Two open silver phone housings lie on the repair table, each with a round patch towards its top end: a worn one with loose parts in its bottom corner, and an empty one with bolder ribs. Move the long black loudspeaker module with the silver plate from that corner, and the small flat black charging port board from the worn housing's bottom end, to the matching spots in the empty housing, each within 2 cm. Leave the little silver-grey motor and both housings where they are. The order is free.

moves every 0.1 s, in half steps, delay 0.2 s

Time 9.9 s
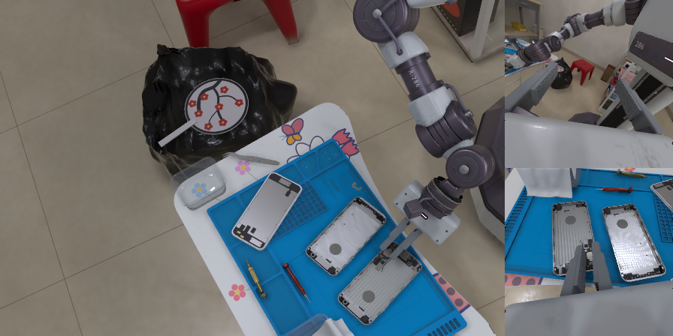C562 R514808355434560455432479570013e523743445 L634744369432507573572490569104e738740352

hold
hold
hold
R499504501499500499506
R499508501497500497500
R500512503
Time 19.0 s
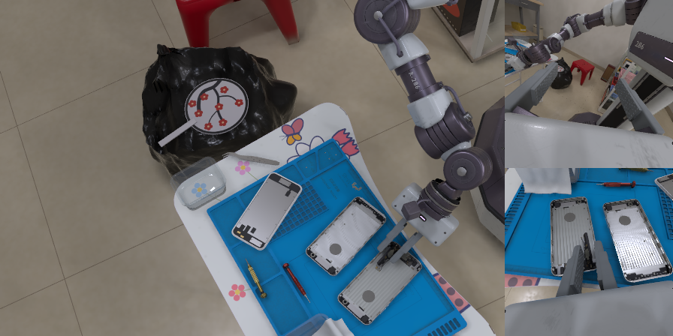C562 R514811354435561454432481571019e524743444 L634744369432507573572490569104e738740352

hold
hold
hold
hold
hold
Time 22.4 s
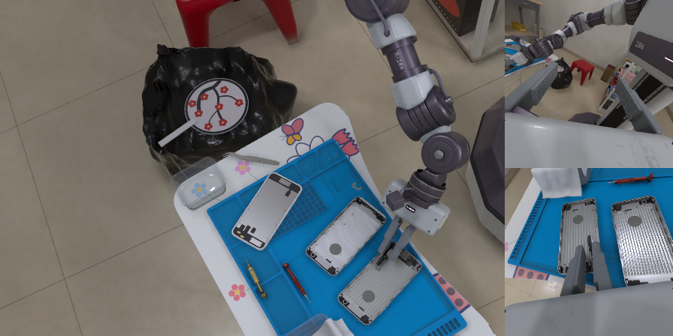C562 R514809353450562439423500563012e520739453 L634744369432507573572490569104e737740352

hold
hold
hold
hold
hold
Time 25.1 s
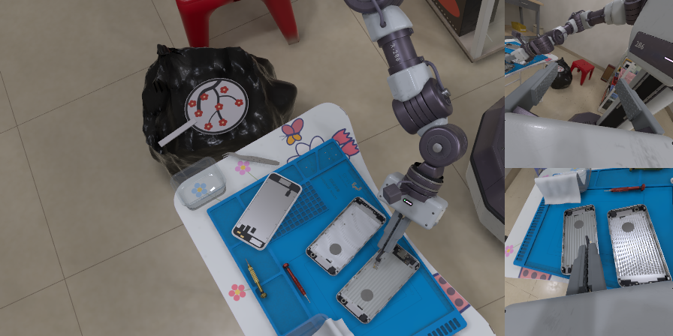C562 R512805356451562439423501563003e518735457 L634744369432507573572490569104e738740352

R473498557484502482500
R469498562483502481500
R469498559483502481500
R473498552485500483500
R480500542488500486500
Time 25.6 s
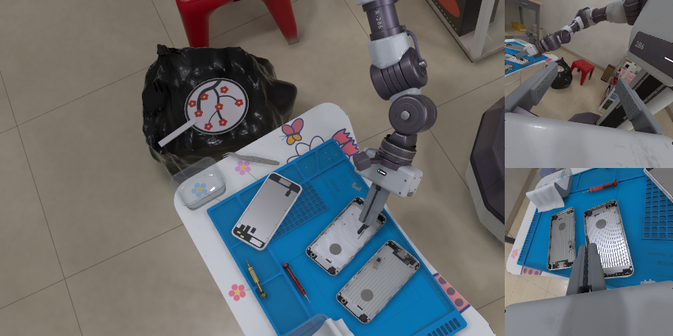C562 R504804370459560431426523563003e516726472 L634744369432507573572490569104e738740352

R488508527
R495516511
R499514504
R501508501
R503502500499500499500
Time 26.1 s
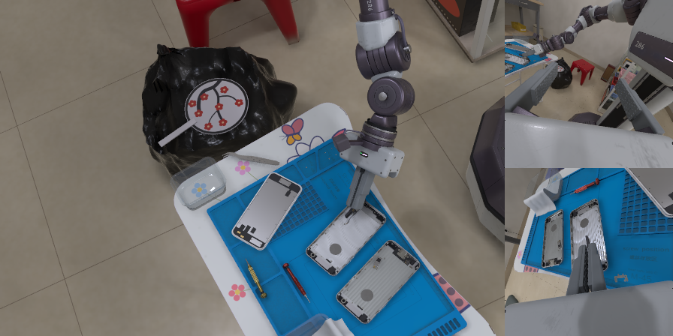C562 R501807376463559428428530562003e516724476 L634744369432507573572490569104e737740352

hold
R501498501
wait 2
R501500501
R501502499
R501504499
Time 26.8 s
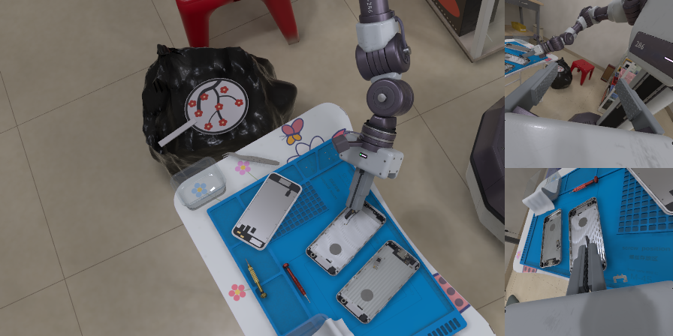C562 R501808376463558428428531562003e516724476 L634744369432507573572490569104e737740352

R503504500
R503502503
R503502503
hold
R501500501
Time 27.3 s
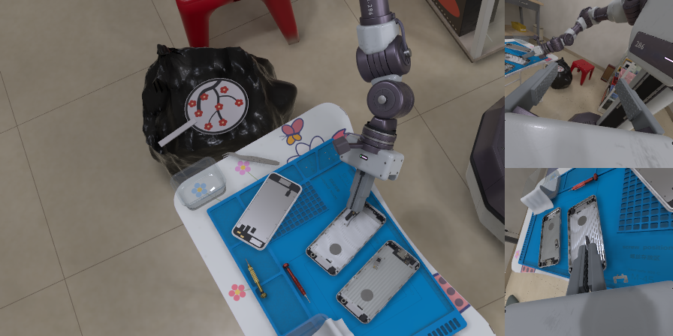C562 R501809376463559428428531562003e516725475 L634744369432507573572490569104e737740352

hold
hold
R501498501
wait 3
R501498501500500500510
R501498501500500500504
R500498503504500504500
R499498504510502512500
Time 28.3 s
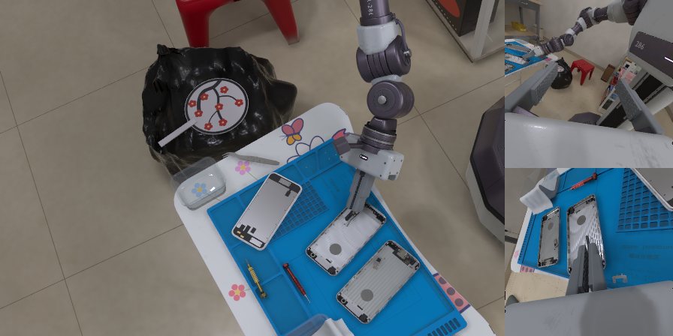C562 R501809376463559428428531562011e516725475 L634744369432507573572490569104e737740352

R497498506515502517503
R499498507516502518500
R499498504516504518507
R499500504516506518500
R499500504515506517503
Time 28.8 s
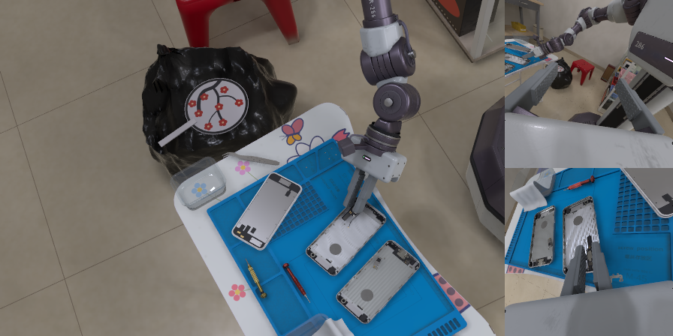C562 R501809377455561435426516565014e516727473 L634744369432507573572490569104e737740352

R500498506512504514500
R502496504507504510500
R499490504504506504500
hold
R499492501
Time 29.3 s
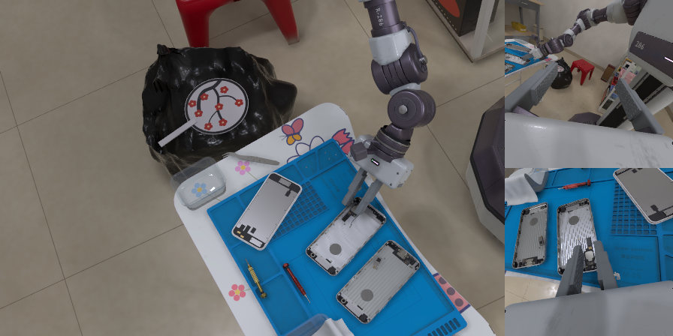C562 R500809378446562443428501569020e517729471 L634744369432507573572490569104e737740352

hold
hold
hold
R504498501506500508507
R507500501513500515500
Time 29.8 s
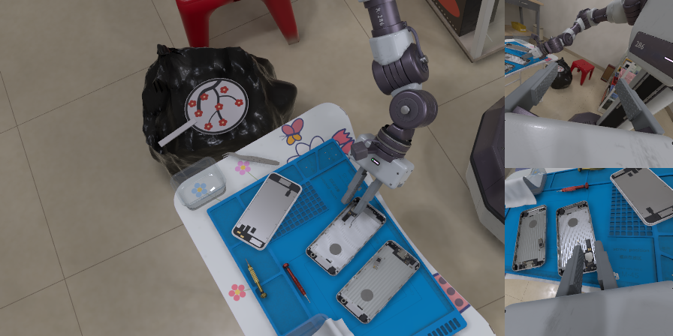C562 R500808378445562444429500570020e516729471 L634744369432507573572490569104e737740352

R511504500517500517500
R510506498517500517500
R506504500515500514500
R503504500507500510500
R501504501503500506500
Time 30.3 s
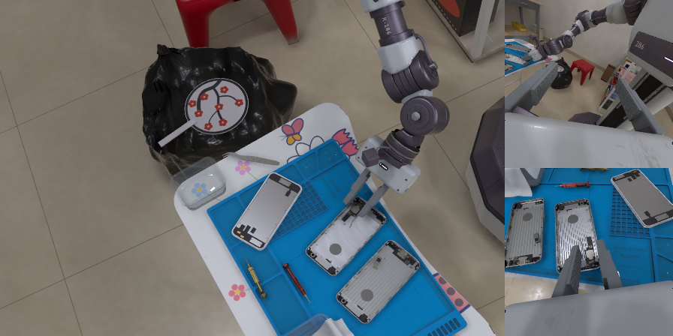C562 R501809378438561451430483569027e518733466 L634744369432507573572490569104e737740352

hold
R500500503
R499498504
R497498506
R496498507
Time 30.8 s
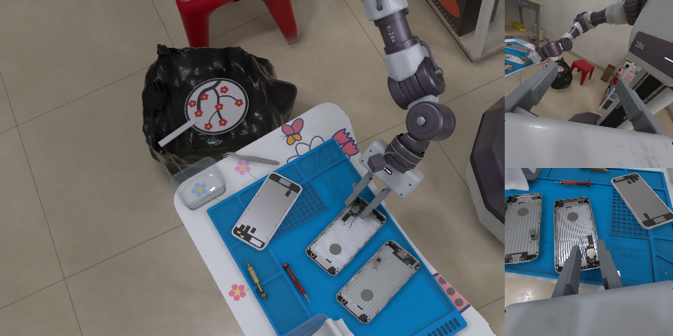C562 R501810378436560453430479569027e518735465 L634744369432507573572490569104e737740352

R496500507
R497498506
hold
hold
R503496500
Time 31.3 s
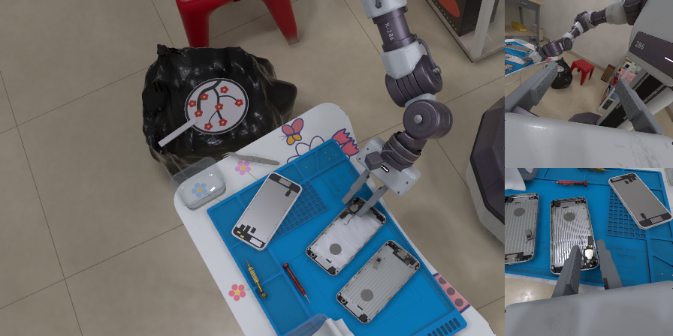C562 R500810379435560453430479569027e518734466 L634744369432507573572490569104e737740352

R503492500
hold
hold
hold
R501490501
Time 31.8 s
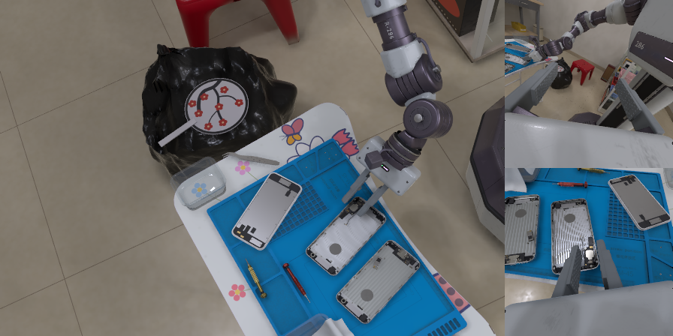C562 R500809379435560453430479569027e518733466 L634744369432507573572490569104e737740352

R504480498
R511480488499502499500
R521486475497502494500
R533494462494500492500
R540496452493500490497
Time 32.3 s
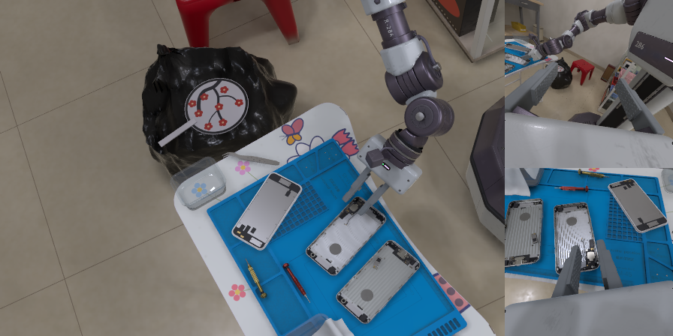C562 R501807377436561453431480569027e518733466 L634744369432507573572490569104e737740352

R548498441491502489500
R552498434490502488500
R551498438491500489500
R545498444491500489500
R538500454493502490500
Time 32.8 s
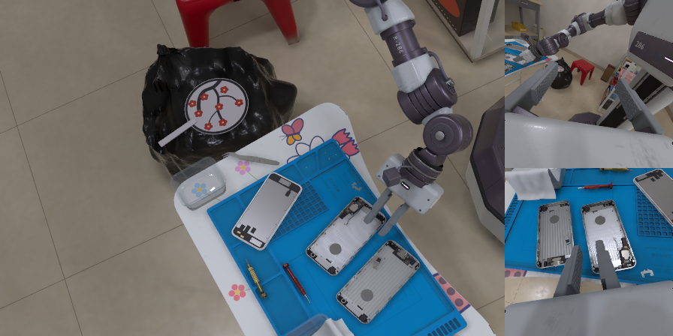C562 R512806363441563449430492571024e521741457 L634744369432507573572490569104e737740352

R533502462494500492500
R519508477
R508514491499500499500
R504514498
R501508501
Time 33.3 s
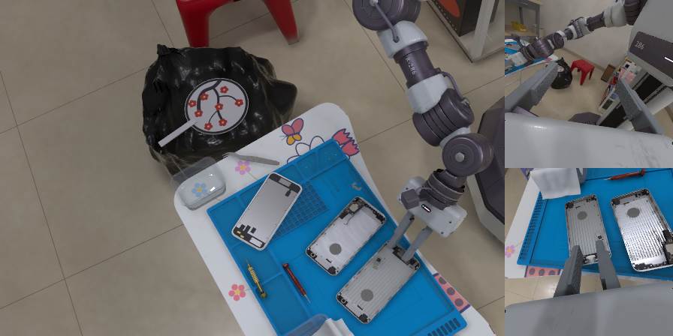C562 R520807353445564447430500571024e524746451 L634744369432507573572490569104e738740352

hold
hold
hold
R500502503
R500506503
R500506503
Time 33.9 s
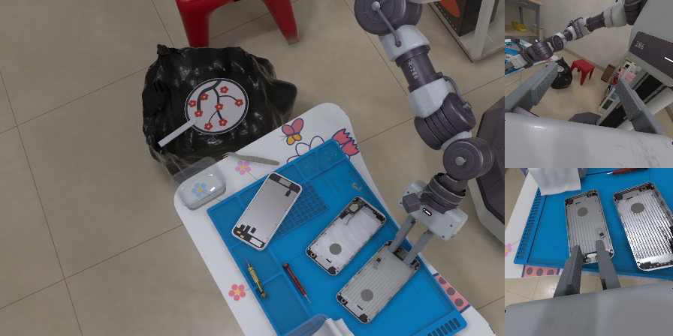C562 R520809353445564446430500572024e525746450 L634744369432507573572490569104e738740352

R501504501
R501504501
R501504501
hold
R501500501
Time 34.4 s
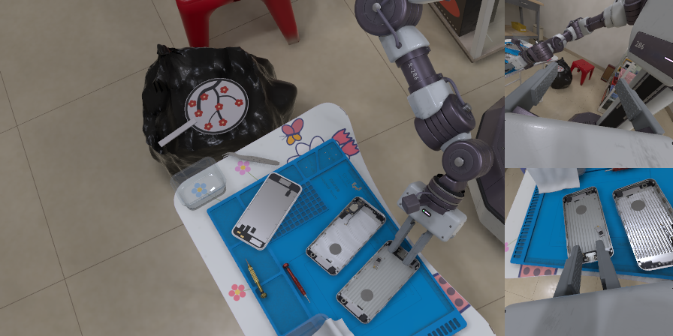C562 R520811353445564447430500572024e525747450 L634744369432507573572490569104e738740352

R501500501
R501502501
hold
R501498501
hold
hold
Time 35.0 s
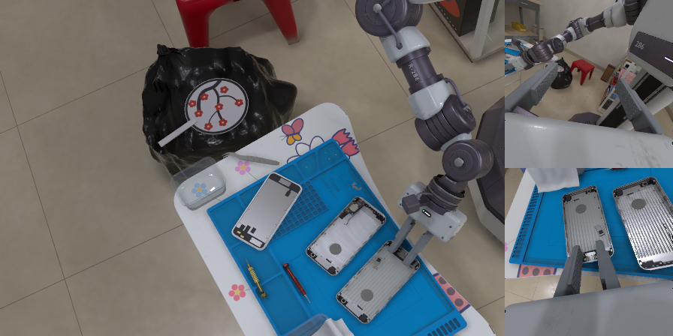C562 R520811353445564446430500572024e525747450 L634744369432507573572490569104e737740352

hold
hold
hold
R500500500
hold
hold
R500500500500500500490
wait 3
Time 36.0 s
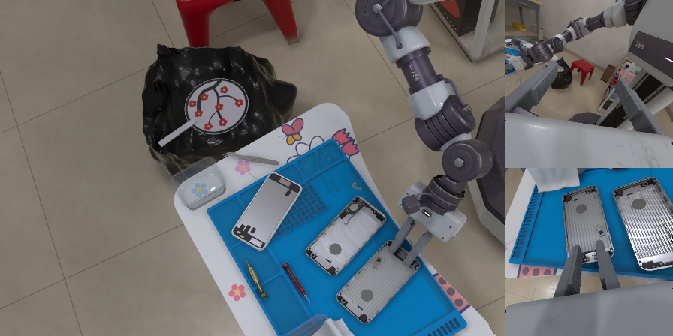C562 R520812353445564446430500572019e525747450 L634744369432507573572490569104e738740352

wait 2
R501498501500500500497
R501496501
R501492501
R499488501
R499488501
R499486501
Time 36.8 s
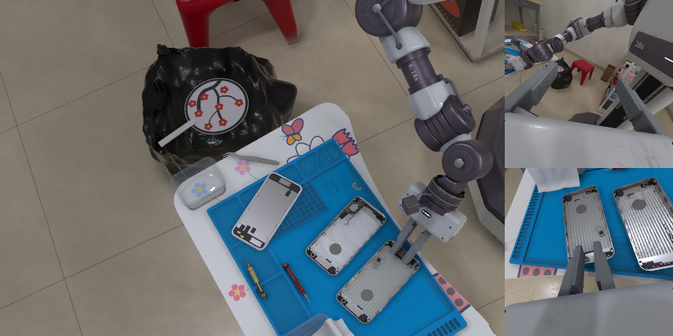C562 R520811353445564447430500572016e525747450 L634744369432507573572490569104e737740352

R500486500
R501490501
hold
hold
hold
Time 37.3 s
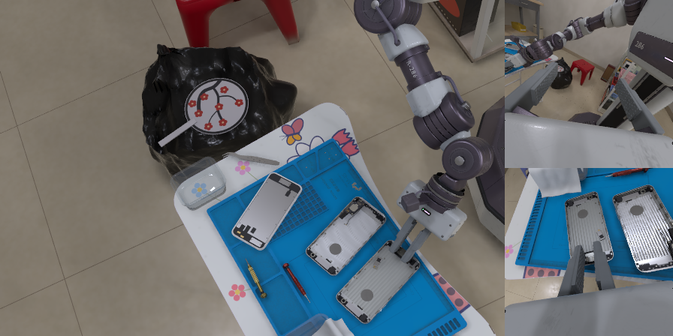C562 R520808353445564447430500572016e524746451 L634744369432507573572490569104e738740352

R493492507
R488486516
R481488529
R480492539501500501500
R473494549502498504500
R472498556503498503500
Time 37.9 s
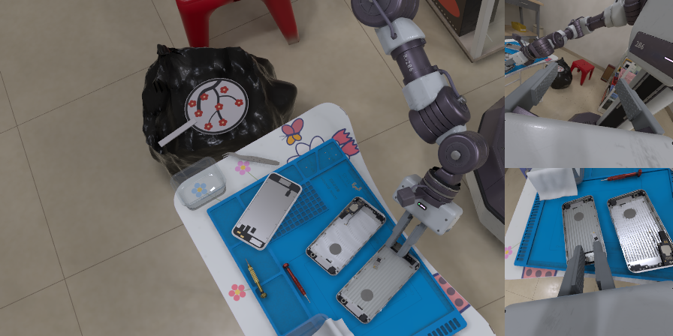C562 R517806357445564447430500572016e522743456 L634744369432507573572490569104e738740352

R470500560503498503500
R469498559503498503500
R473500552
R480502542502500504500
R489512526
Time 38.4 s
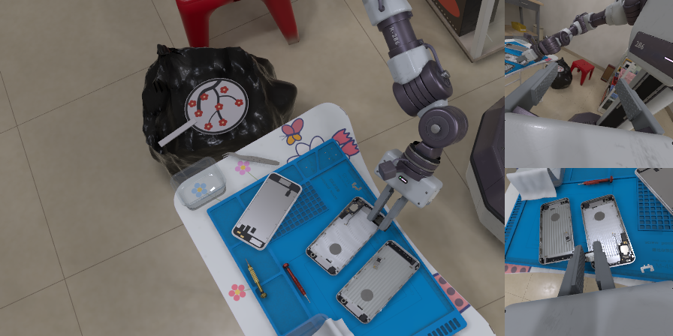C562 R509806371444564447429496570016e518734467 L634744369432507573572490569104e737740352

R496516510
R500514503500500500500
R501506501
R501502501
hold
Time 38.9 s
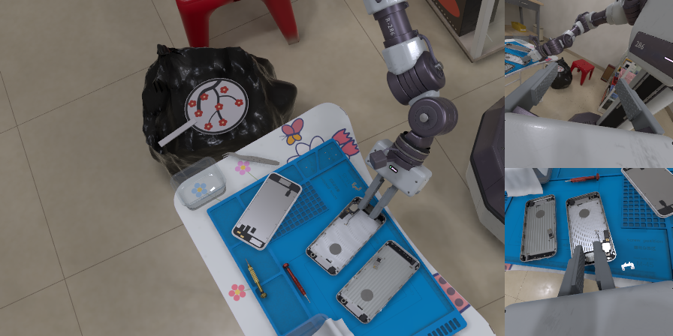C562 R507809375444564448429495570016e518735468 L634744369432507573572490569104e737740352

hold
hold
R501500501
R501504501
R501506501
R501504501
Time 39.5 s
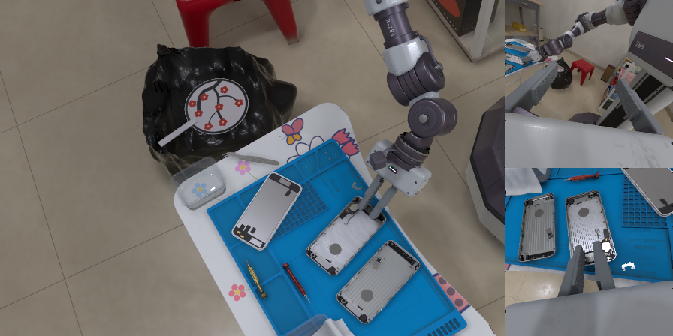C562 R507810375443564448429495570016e519735468 L634744369432507573572490569104e737740352

R503502503
R504502504
hold
R503502503
hold
